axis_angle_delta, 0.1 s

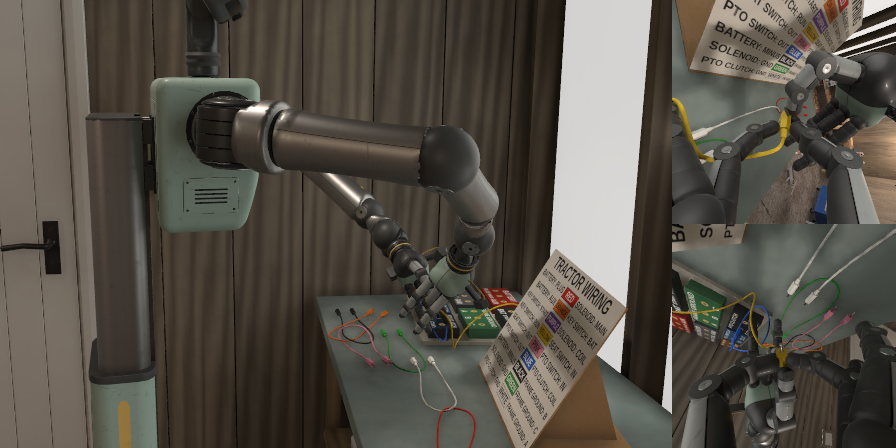R 532 -45 147, 0 64 -77, -91 -32 -27, 5, tips 0 -14 129, 23 80 144, 0 9 131, -23 80 144. L 527 -21 153, 12 -90 -42, -37 -43 82, 10, tips 0 15 145, 23 -103 129, 0 -12 147, -23 -103 129. Base. Camera -88 -1427 606, 27 94 -19, 96 -27 1

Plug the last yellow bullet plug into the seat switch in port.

right position: 0.0 0.0 0.0; gripper: 0.0; thumb: 0.0 0.3 -0.2; index: 0.0 0.0 0.0; middle: 0.0 -0.5 -0.2; ring: 0.0 -0.1 0.0
left position: 0.0 0.0 0.0; gripper: 0.2; thumb: 0.0 -0.6 -0.3; index: 0.0 0.1 0.1; middle: 0.0 0.9 -0.4; ring: 0.0 0.1 0.1
base: 0.0 0.0 0.0
